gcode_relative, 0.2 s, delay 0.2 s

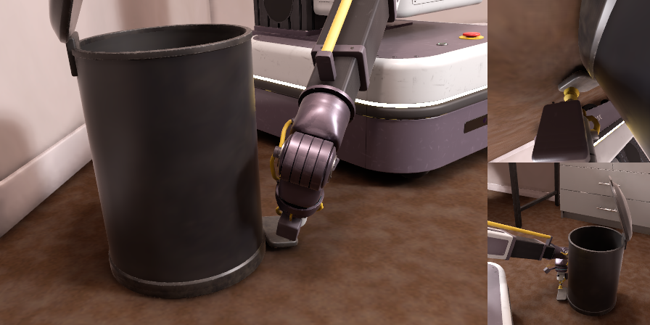R 256 -497 13, -46 19 -87, -77 -57 28, 40. Camera 831 -962 442, -77 52 -37, 58 81 -7

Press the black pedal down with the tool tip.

G91 G1 X-0.1 Y0.0 Z8.8
